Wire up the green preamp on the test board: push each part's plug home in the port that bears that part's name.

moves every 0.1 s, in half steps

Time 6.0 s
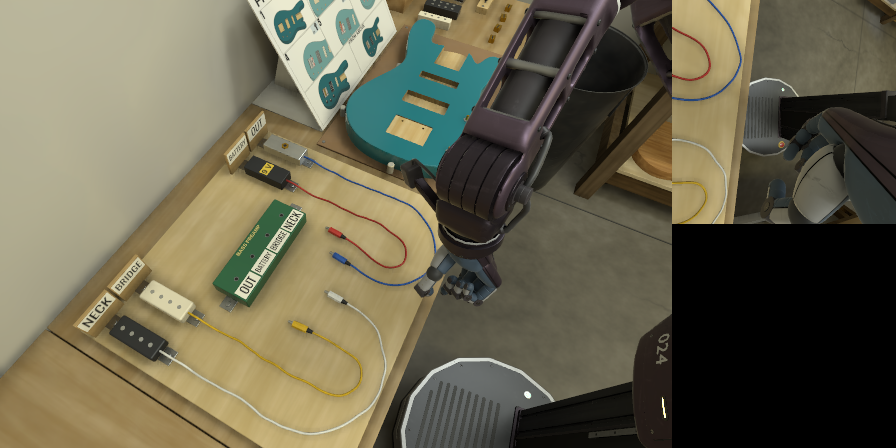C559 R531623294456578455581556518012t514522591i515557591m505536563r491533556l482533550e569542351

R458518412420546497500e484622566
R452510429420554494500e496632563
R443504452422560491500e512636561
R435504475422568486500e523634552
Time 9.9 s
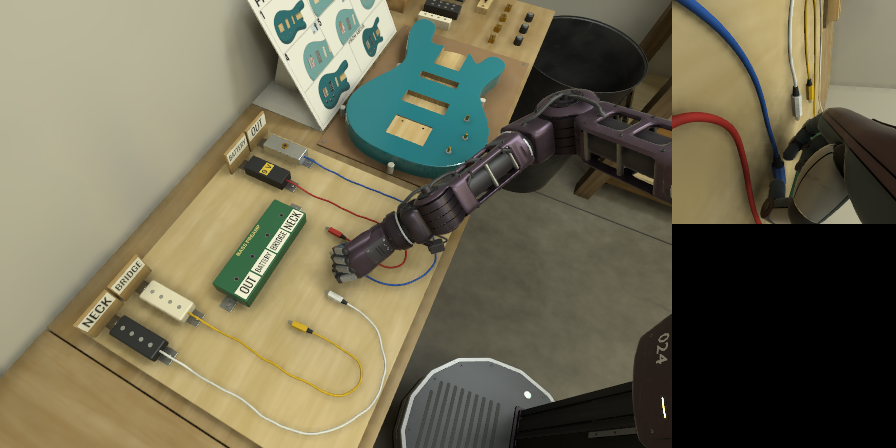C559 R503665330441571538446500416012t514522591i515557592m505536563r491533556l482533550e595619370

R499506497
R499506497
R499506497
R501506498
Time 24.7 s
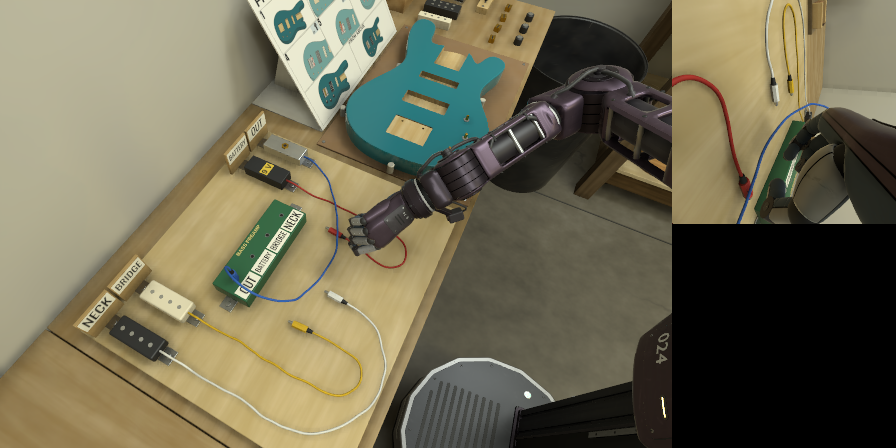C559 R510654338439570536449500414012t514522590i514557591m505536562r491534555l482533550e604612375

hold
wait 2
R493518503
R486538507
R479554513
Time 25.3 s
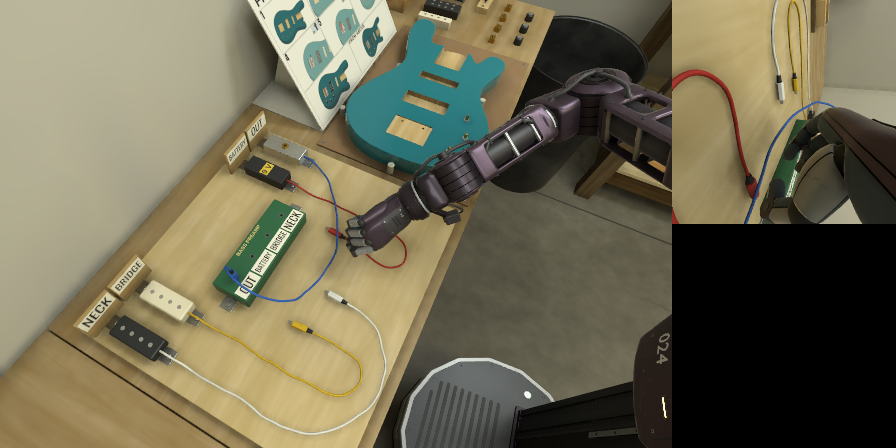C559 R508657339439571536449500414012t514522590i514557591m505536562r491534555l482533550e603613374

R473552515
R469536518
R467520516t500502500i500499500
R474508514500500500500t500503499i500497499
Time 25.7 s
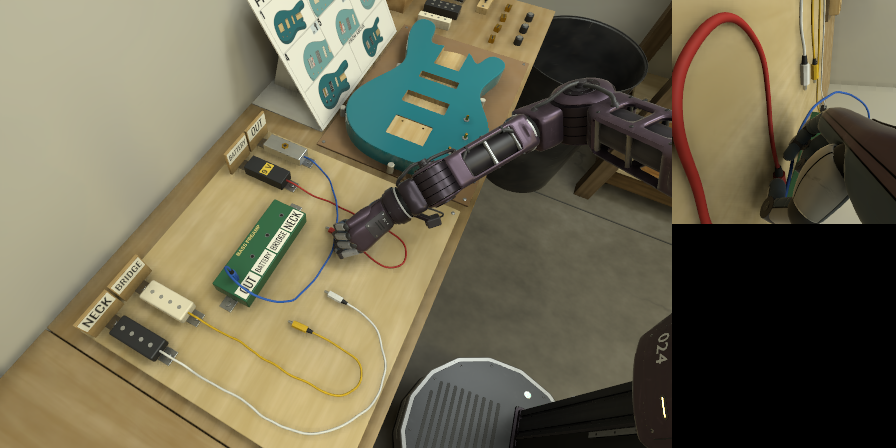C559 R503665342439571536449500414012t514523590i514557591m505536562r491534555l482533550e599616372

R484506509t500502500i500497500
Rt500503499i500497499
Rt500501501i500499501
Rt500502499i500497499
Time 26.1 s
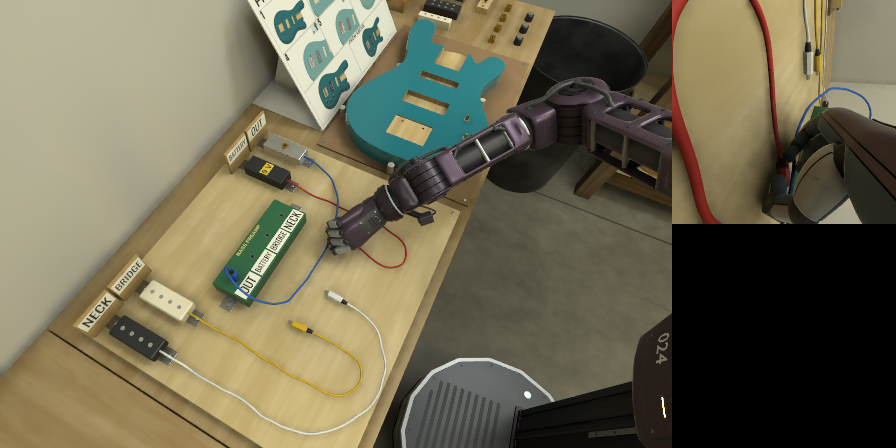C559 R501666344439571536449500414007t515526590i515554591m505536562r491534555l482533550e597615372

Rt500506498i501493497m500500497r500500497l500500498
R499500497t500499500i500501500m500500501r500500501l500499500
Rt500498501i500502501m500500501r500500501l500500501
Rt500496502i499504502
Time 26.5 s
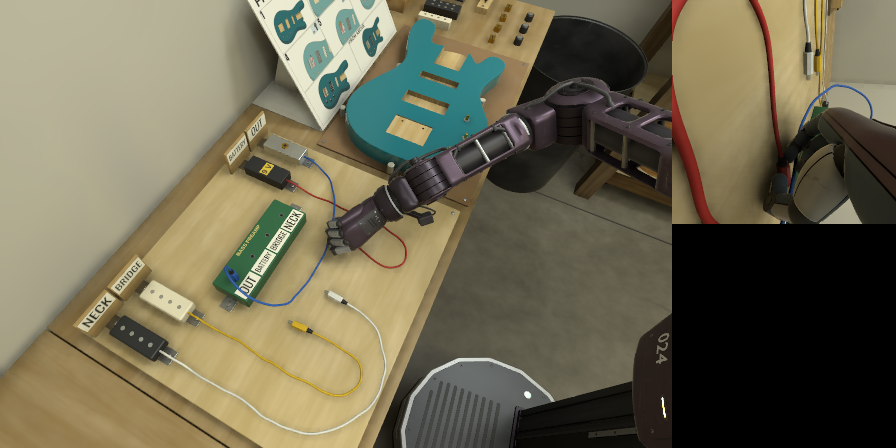C559 R500666344439571536449500414006t514526590i515553591m505536562r492534555l482533550e597615372

Rt500498501
Rt500504501i500496501
R501502498
R501504498i501495500
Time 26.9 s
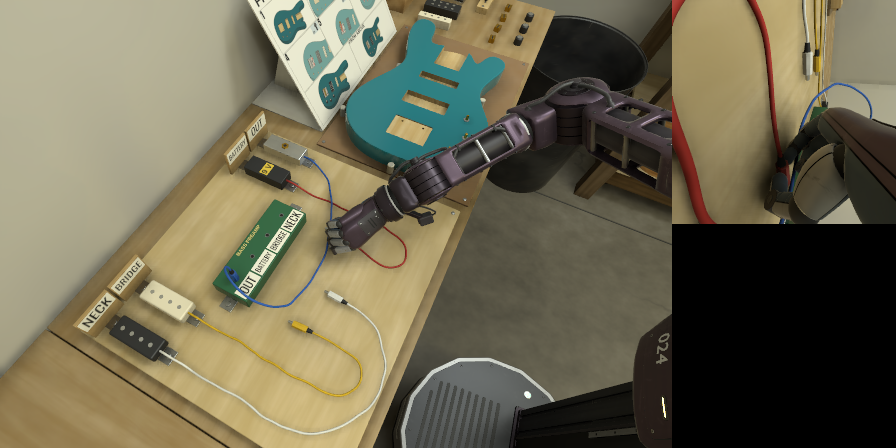C559 R500666344439571536449499414003t514528591i515551592m505536562r491534556l482533550e597615372

Rt500503500i501494500
Rt501500499i501497499
Rt501504497i501493496m500500498r500500498l500500498
Rt501509495i502489494m500500497
Rt501510495i502489494r500500497l501500498
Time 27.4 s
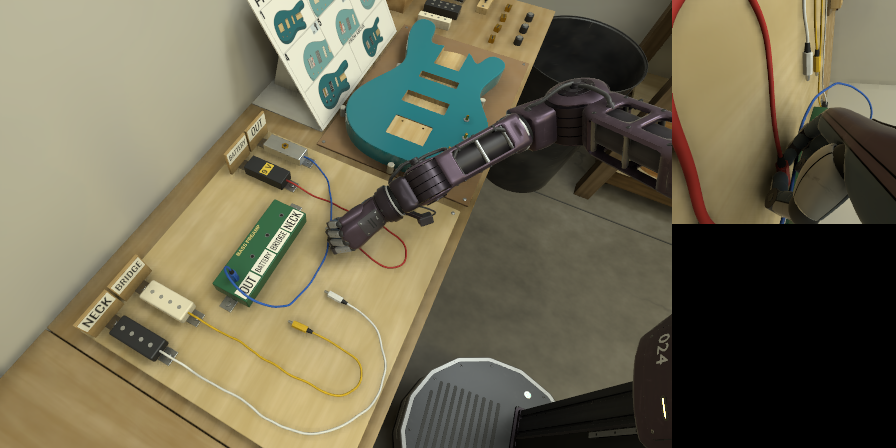C559 R500666344439571536449499414002t514529590i515549591m505536561r491534554l482533549e597615372

Rm500500497l501500498
Rm500500497r500500498
Rr500500498l500500498
R508500496m500500497r500500498l500500498
R517494490498502499500
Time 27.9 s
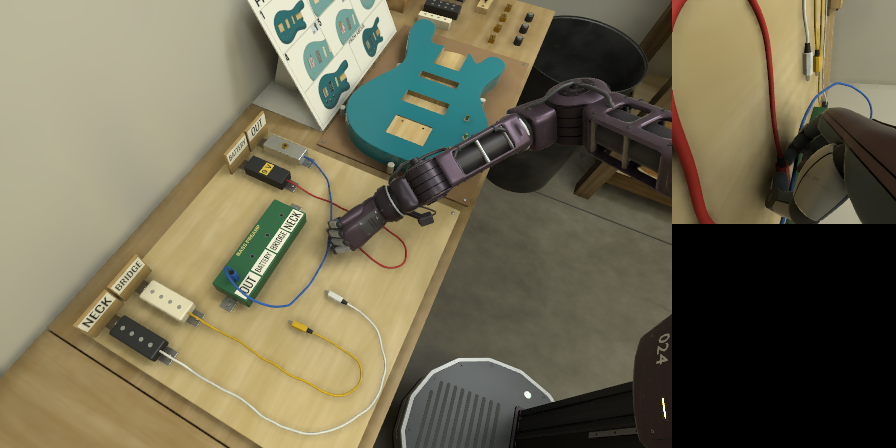C559 R501666343439571536449499414001t514529590i515549592m505537557r492534551l482533546e597615372

R524478485494506498500m500500497r500500498l500501498
R526460483485512497500t501508496i502491495r500500498
R519442486471522497500t501505497i501494497m500501498l500501498
R511432491457532495500t501504498r500501498
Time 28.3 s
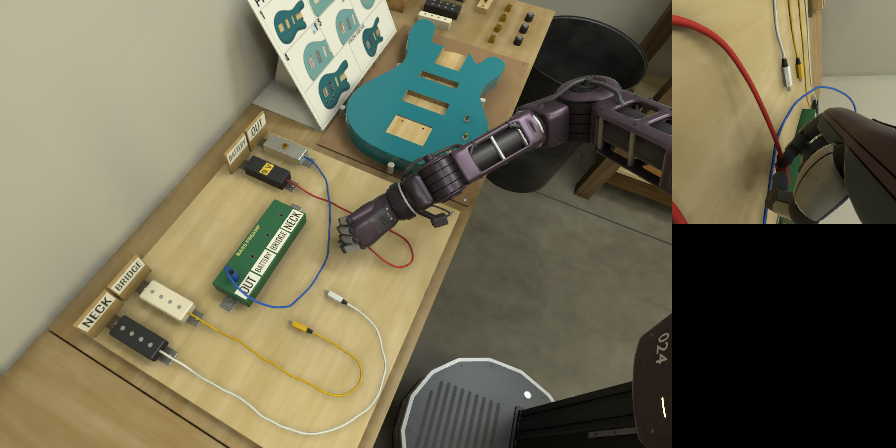C559 R505659341443575533442492419002t514529590i516549592m505537554r492534549l482534544e602615373

R504426498448540494500l500501499e516486508
R499426497446542495500i501495498e508488506
R488428497444544494500r500501499
R478434493444544494500
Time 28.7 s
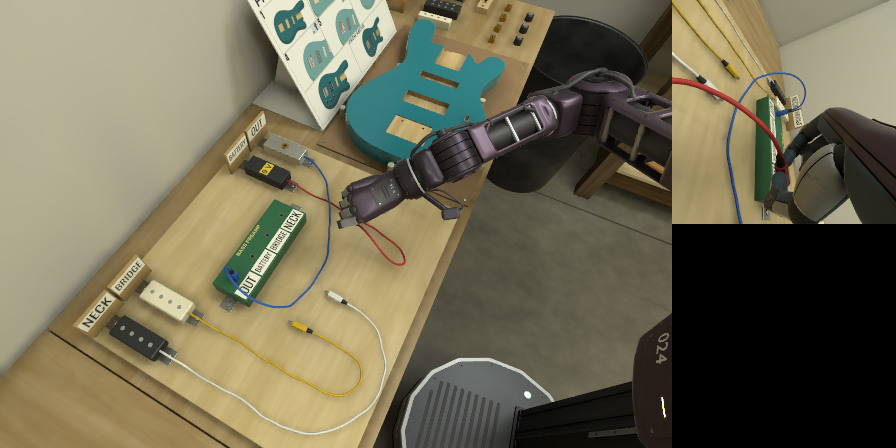C559 R506646340454587518422470445002t515528590i515549592m505538553r492535548l482535543e603613374

R467438492444542494500
R458446491444542494500
R448460491445542492500
R442478490445544492500
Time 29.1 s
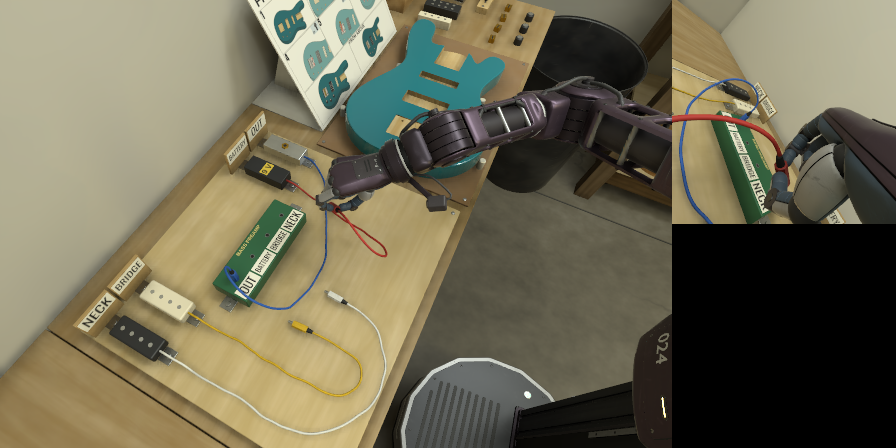C559 R498635338461592496409461484002t515528590i515549592m505538553r492535547l482535543e596616371

R436494488445544492500
R433504489444544494500t500505497i501495497
R430510489445544492500t500507497i501494497r500501500
R430512489445544492500i501493496
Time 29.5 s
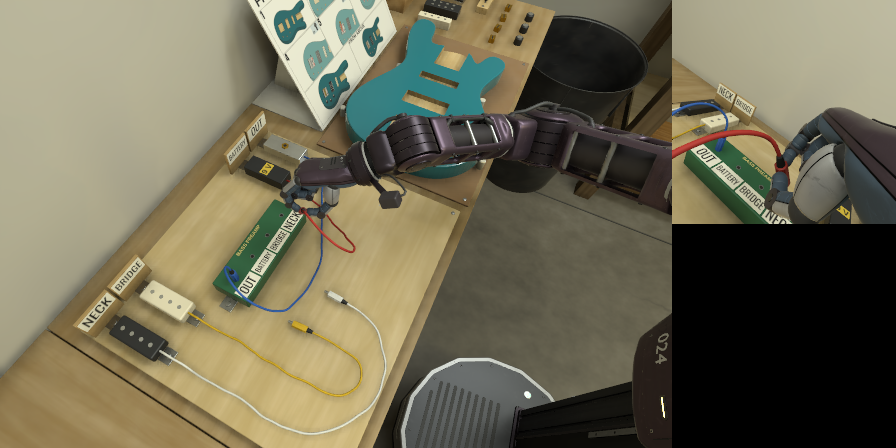C559 R485635336462588472409468525002t515528590i515549592m505538553r492536547l482535543e584623363

R432516486447544493500t501509496i502492495
R436520484447542493500i502491495
R440528481450540493500t501511495i502490494l500500499
R444536479456536494500t501510495
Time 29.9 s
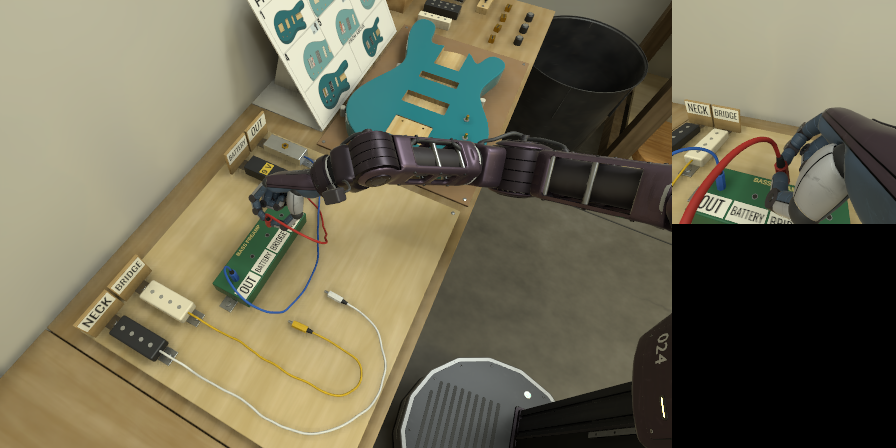C559 R472639332456577453419489558002t514529590i516549592m505538553r492536547l482535543e574630352

R452546478472526495500
R462550477484514499500
R478540485494506501500
R491526492t501509496i501491495
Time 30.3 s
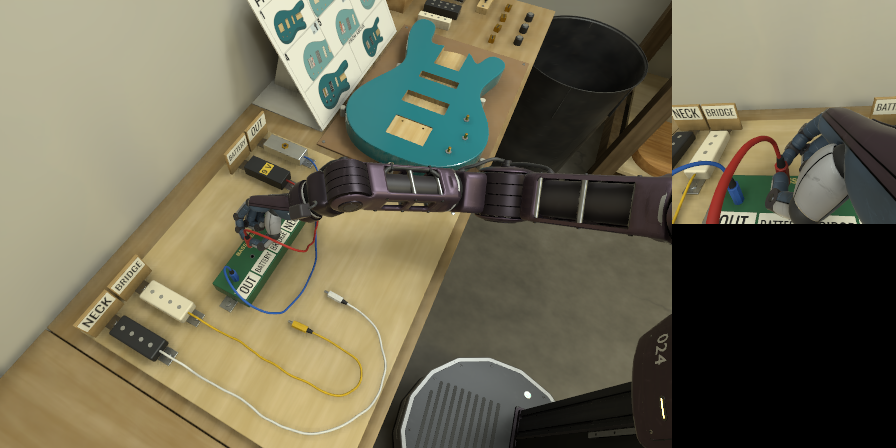C559 R464648329452570448427500568002t514529590i516549592m505538553r492536547l481535542e568633343

R499512497t501506498i501494497m500500499r499500499
Rt501504498i501495497
Rl500500501
Rm500500501r500500501
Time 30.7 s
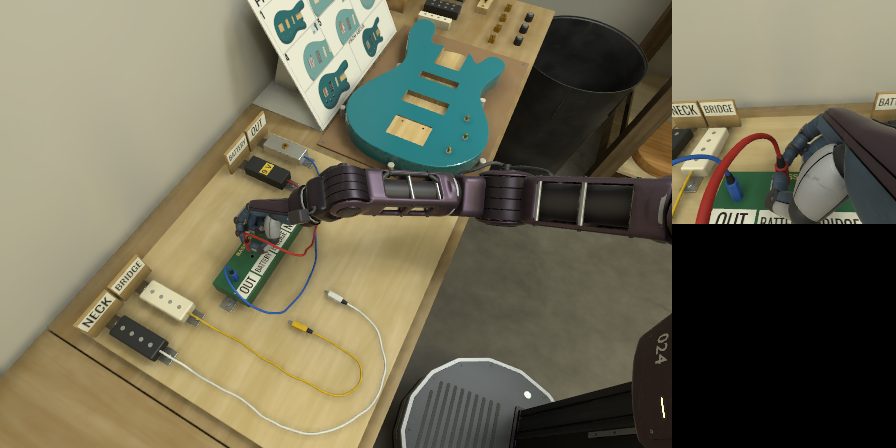C559 R464650328451570448427500568002t514528590i515549592m505538552r491536547l481535542e568634343

hold
R501504496t501508497i501493497
R501512491501500498500i502492496
R499518490m500500499r500500499
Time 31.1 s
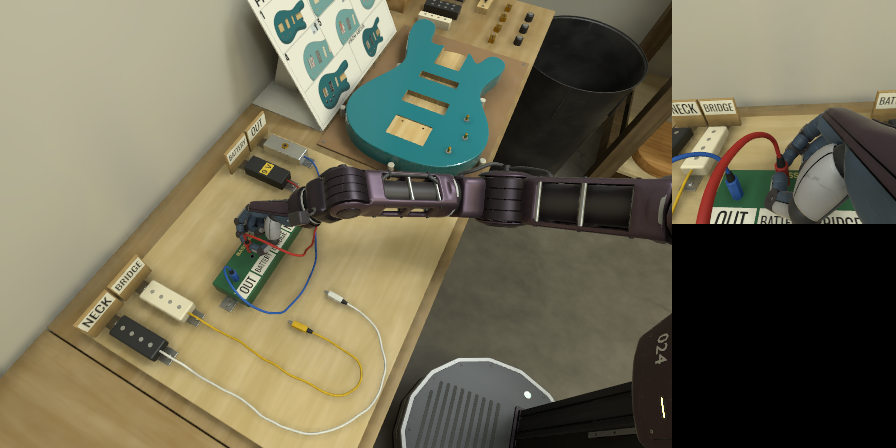C559 R464651328452571448427500568002t515528590i515549592m505538553r491536548l481535543e568634342

R500518493t501508496
R501514496l501500499e502500501
R502508497
R503504499
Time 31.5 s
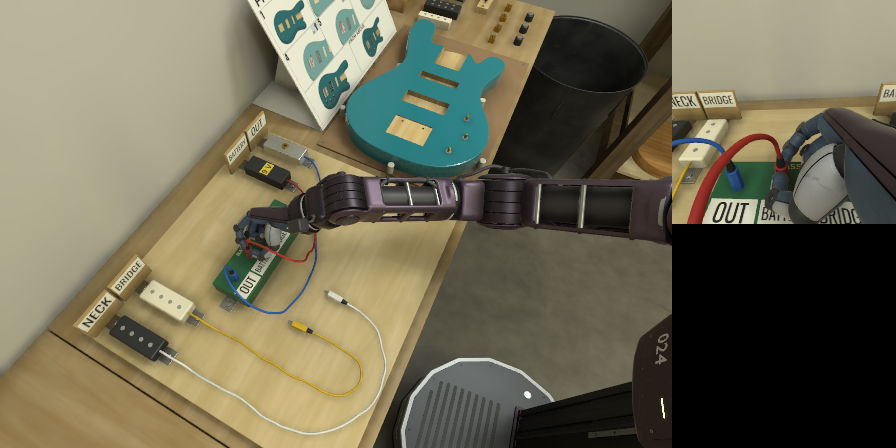C559 R464654327452571448427500568002t514529590i517549592m505538552r491536547l482535543e568635342

hold
hold
R501500498
hold
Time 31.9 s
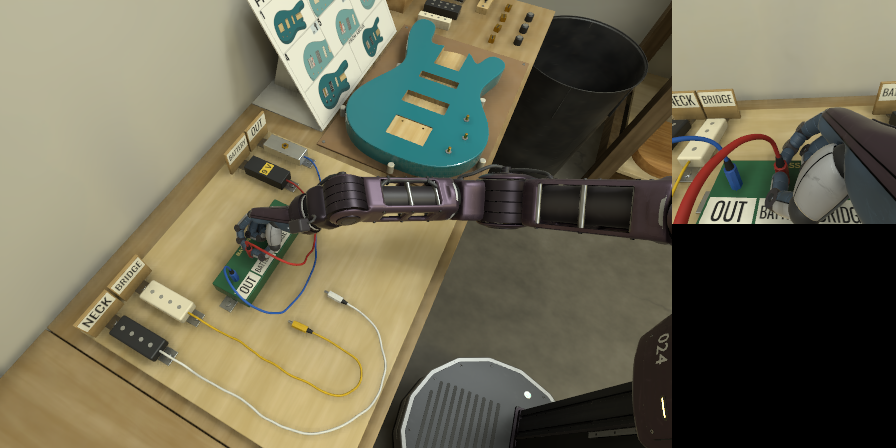C559 R464654328452571448427500568002t514529590i517549592m505538552r491536547l482535542e569635342

hold
hold
Rt501510495i500490494
Rt502511494i501489493
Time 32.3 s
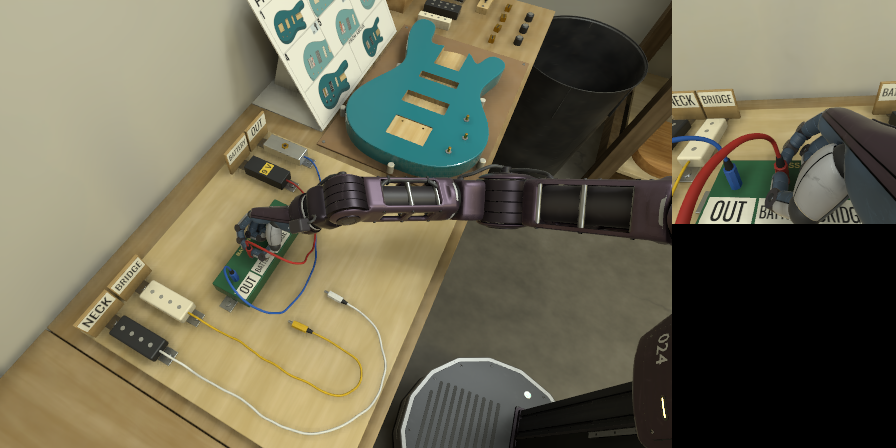C559 R464654328452571448427500568002t514529590i516549592m505538552r491536547l482535542e569635342

R499502497
R501504496t502512494i502488493
R501506496t502513493i503487492
R501508496t502516491i502485490
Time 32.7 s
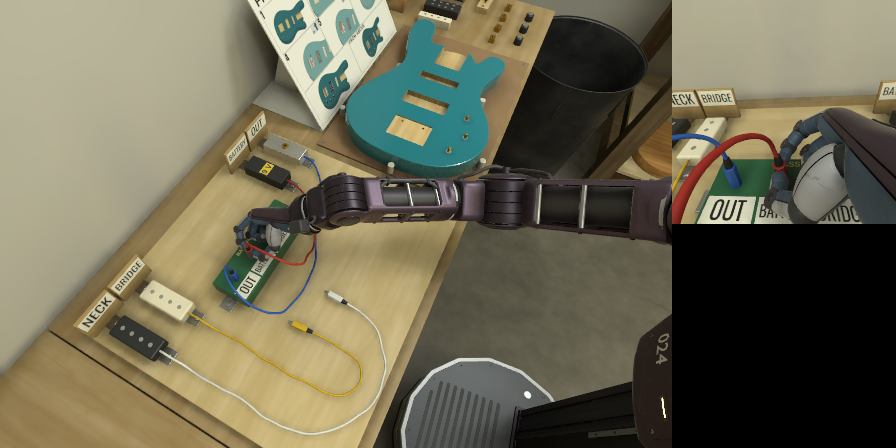C559 R464655327452571448427500568002t515529590i519548592m505538552r491536547l482535542e569635342

R499508497t502518489i500484488
R499510497t503520488i503481486
R501510498t503522486i504479484
R501510498t504524484i505478482
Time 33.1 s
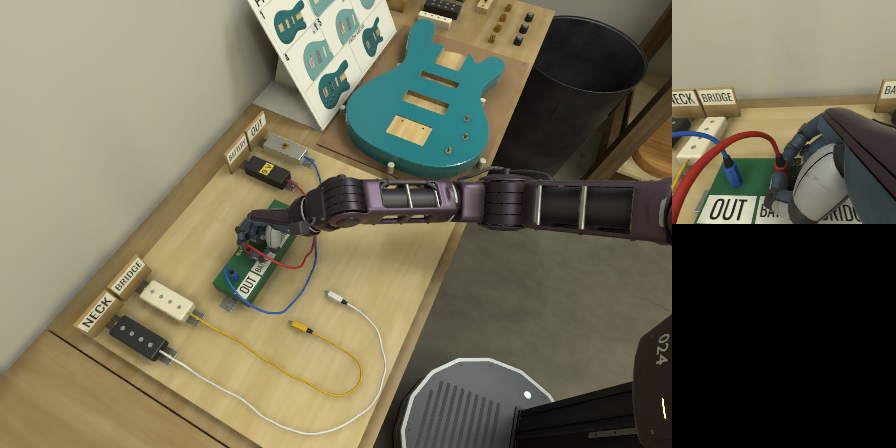C559 R463655327452571448427500568002t515529590i516548592m505538552r491536547l482535542e569635341

R502512497
R502514497
R502516497
hold
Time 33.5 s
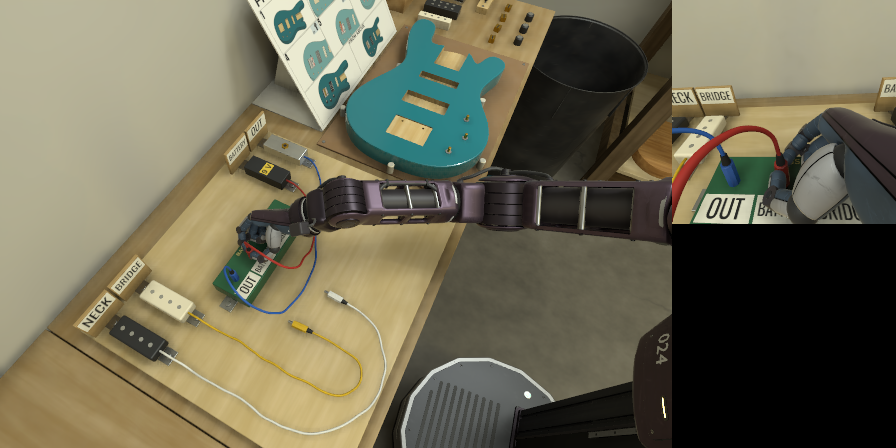C559 R463656328451571449427499568001t517529591i515549592m505538552r491536547l482535542e569635341

hold
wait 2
R502504494
R502498494
R502496494
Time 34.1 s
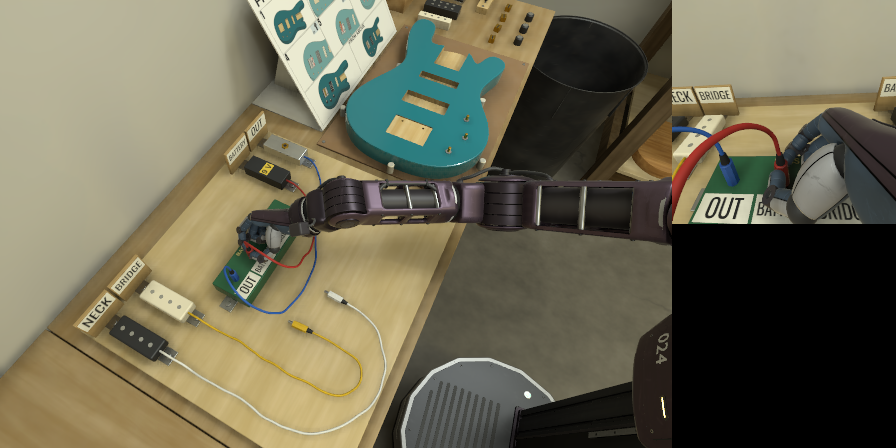C559 R463656328452571449427500568001t517529591i515549592m505538552r491536547l482535542e569635341

R502494494
Rt501523483
hold
hold
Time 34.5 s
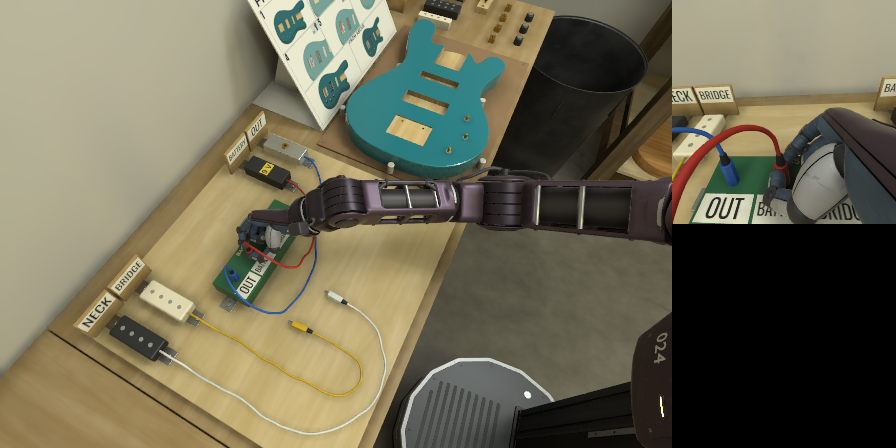C559 R463656328452571449427500568001t517529591i515549592m505538552r491536547l482535542e569635341

R502496494t500516490i503484490
R503498495t500504498i501496498
Rt501498500i500501500
Rt500496500i499503500
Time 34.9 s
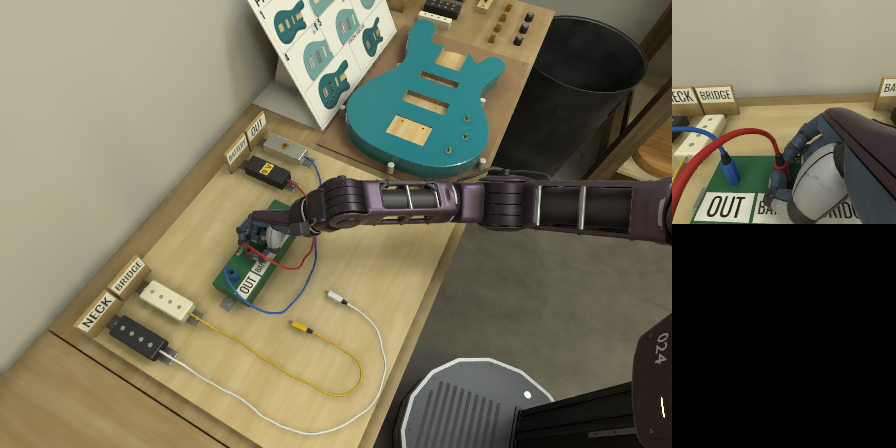C559 R464656328452571449427500568002t516529591i516549592m505538552r491536547l482535542e569635341

R504494501t500493500i499506500m500500501r500500501l500500501
R510484507t499492500i499508499m500499505r500499504l500499503
R519468515502498501500t498496500m500500506r500499503l501498503
R527452518506494502500i499503499m500500506r500498505l500499503
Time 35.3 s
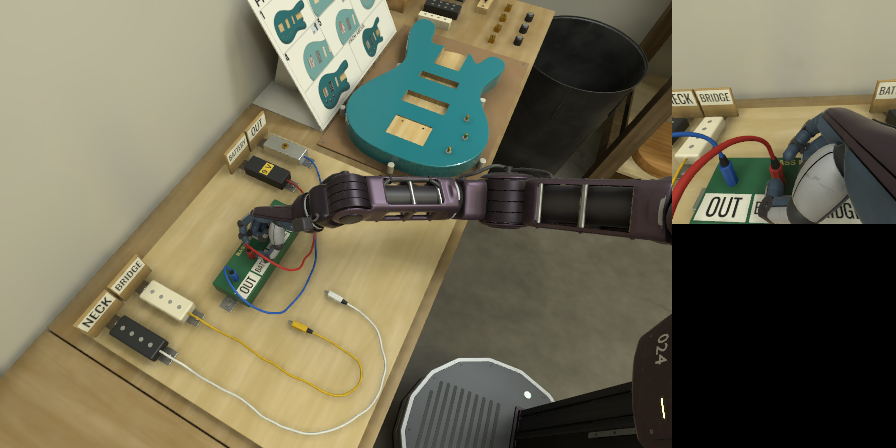C559 R465653329452571449427500568013t516521591i514557591m505537556r491535550l482534545e570635343

R531436511519482503500m500500505r500500503
R533426501533472505500i500499500r500501503l500500501
R534424492546462507500m500500503r500500502l500500501
R533426486550456507500r500500502l500500501
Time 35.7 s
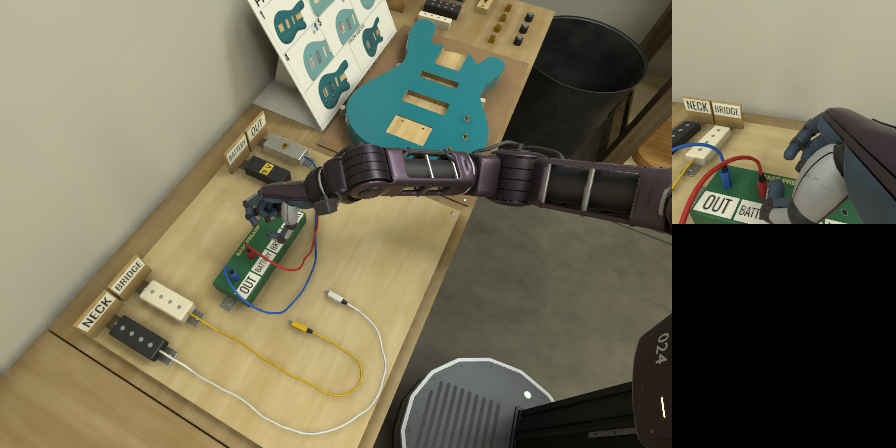C559 R472641331457579456417485554013t515522591i514557591m505537561r492535553l482533547e573630352

R537440474554454510500m500500501l500500501
R540456459554454510500r500500501l500500501e513460538
R545476441554452510500r500499501l501500501
R547488430552452509500l501500501
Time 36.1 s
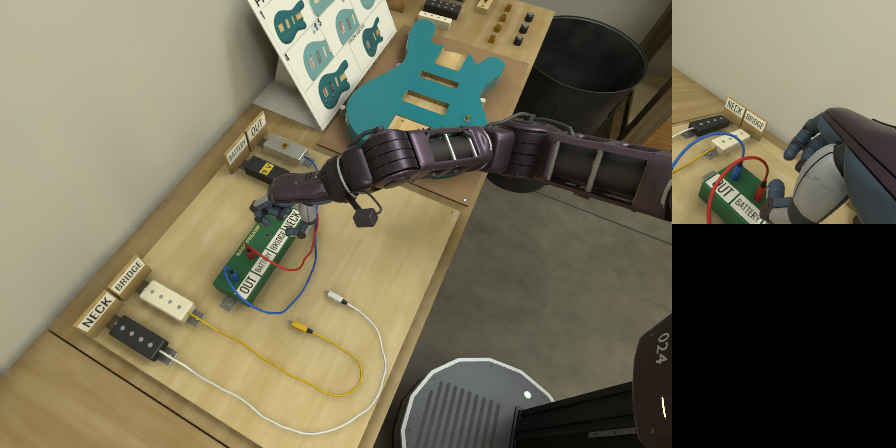C559 R479632325463589475407466517013t515522591i514557591m505537562r492535555l482533548e576622359

R548496426552454509500l500500501
R549496424553454511500l500500501
R549496424553452511500l500500501
R549496424553452511500
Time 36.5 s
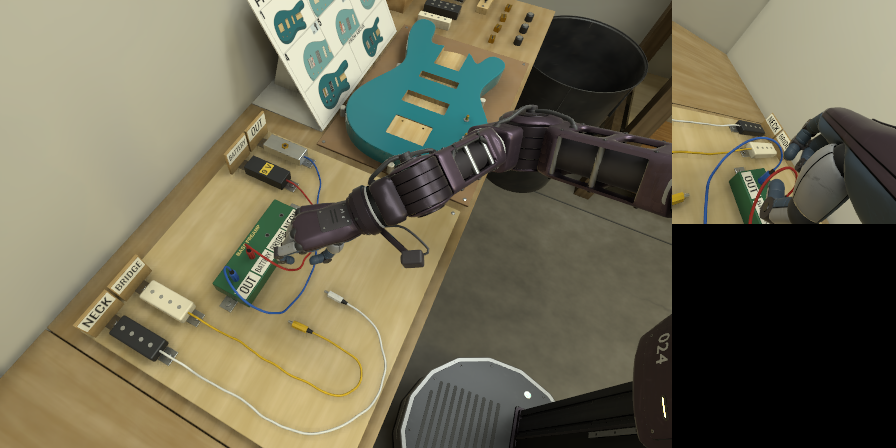C559 R489631311460592496412461474013t515522591i514557591m505537562r492534555l482533549e576620361

R549500424554452510500
R546504428554454510500
R540520438553454511500
R529540450553454511500
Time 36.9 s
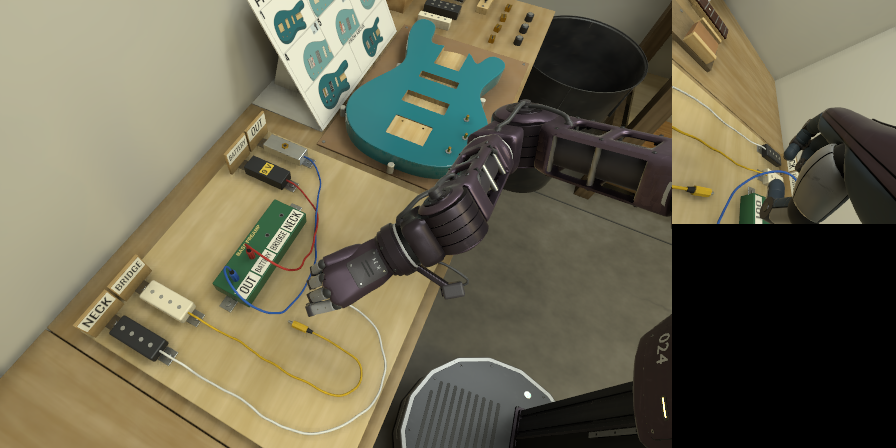C559 R498632298452586515429472436013t515522591i514557591m505537562r492534555l482533549e572617360

R517560463553454511500
R507572476550456512500
R495576489542462509500
R485572497533470508500
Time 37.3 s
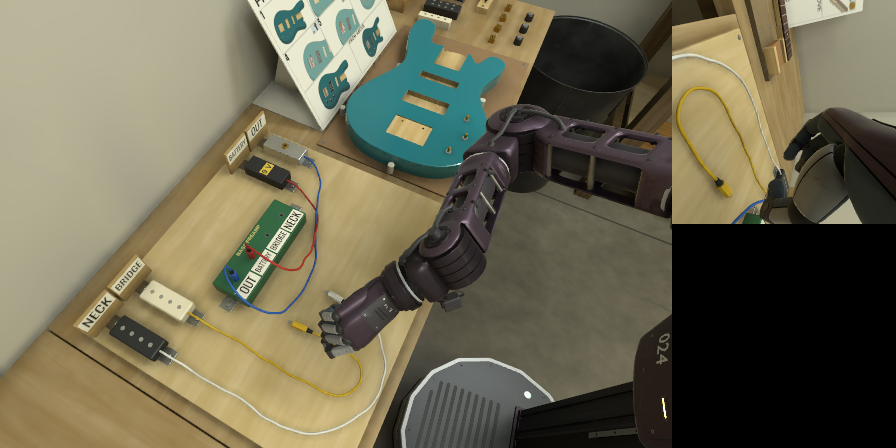C559 R499645294439575526453493412013t515522591i514557591m505537562r492534555l482533549e571618359

R482556502521482505500
R483536503509492501500
R491516503
hold
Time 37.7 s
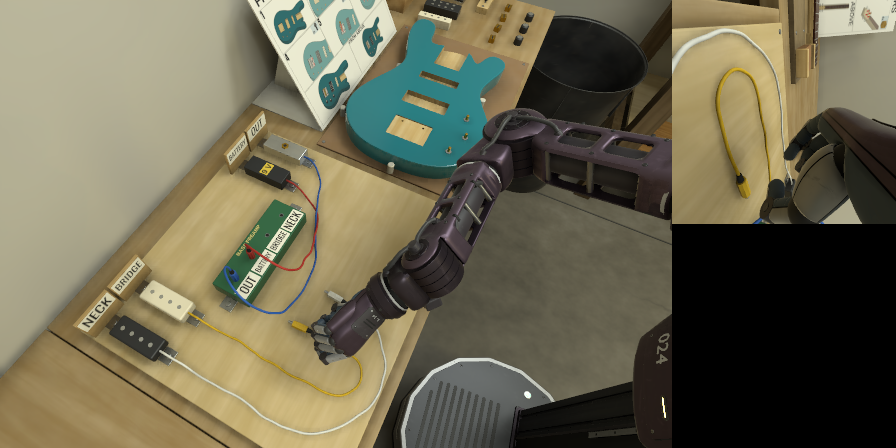C559 R496653295435571528461500408013t515522591i514557591m505537562r492534555l482533549e571619358

R501500498
hold
hold
R493514500e498500499
R484532506e499508494
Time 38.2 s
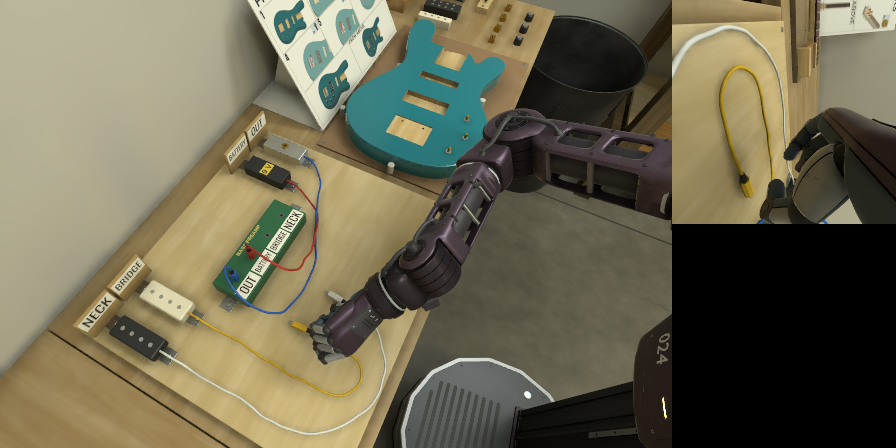C559 R495655295435571528461500408013t515522591i514557591m505537562r492534555l482533549e571619358

R474550509501500503500e499516490
R471556512
R468544512
R469528513500502500500t500502499i500499500l500499501
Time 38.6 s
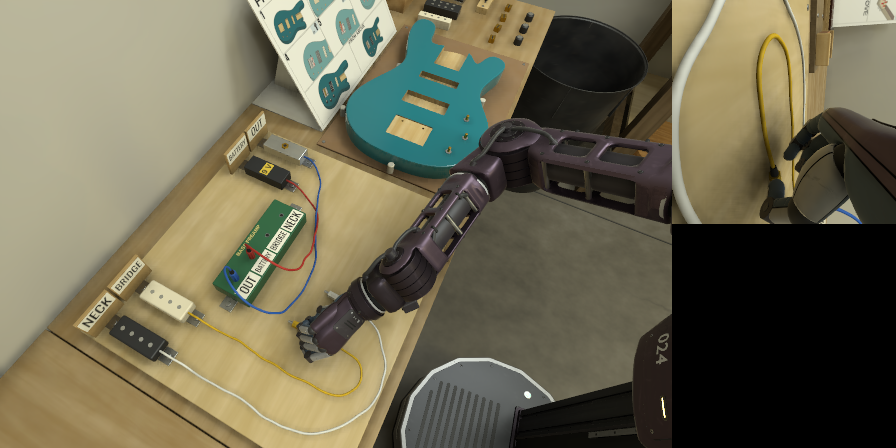C559 R489664298435570528461500408013t515522591i514557591m505537562r492534555l482533549e570622356

R476514508t500503498i500497499l500499500
R485508504t500503499i500497500l500500501
R494504501t500503499i500497499m500500499l501500500
Rt500501501i500499501m499500500
